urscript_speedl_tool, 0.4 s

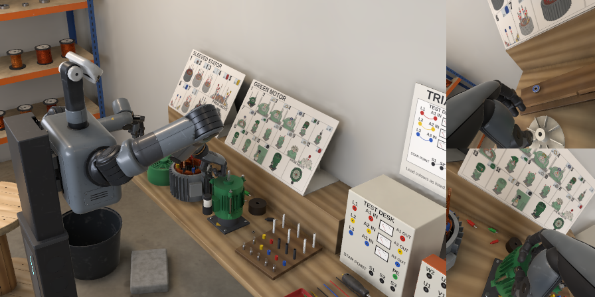R -30 1108 1792, -1 100 -1, 94 2 34, 5, tips 17 31 108, 25 61 109, 6 43 74, -13 40 66. L -383 1173 2235, 0 100 0, -22 0 -98, 36, tips 17 -20 123, 26 -73 125, 6 -73 125, -13 -40 67. Base. Camera 1292, 0 48 88, 100 0 0

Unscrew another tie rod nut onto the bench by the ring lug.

speedl(in_tool([-0.006, -0.007, -0.002, 0.00, 0.00, 1.83]), a=5) # right
rq_move(247) # right
set_thumb([0.001, 0.003, 0.000]) # right
set_index([0.000, 0.000, 0.000]) # right
set_middle([0.000, 0.000, 0.000]) # right
set_ring([0.000, 0.000, 0.000]) # right
speedl(in_tool([0.000, 0.000, 0.000, 0.00, 0.00, 0.00]), a=5) # left
rq_move(158) # left
set_thumb([0.000, 0.000, 0.000]) # left
set_index([0.000, 0.000, 0.000]) # left
set_middle([0.000, 0.000, 0.000]) # left
set_ring([0.000, 0.000, 0.000]) # left
set_base([0.000, 0.000, 0.000])
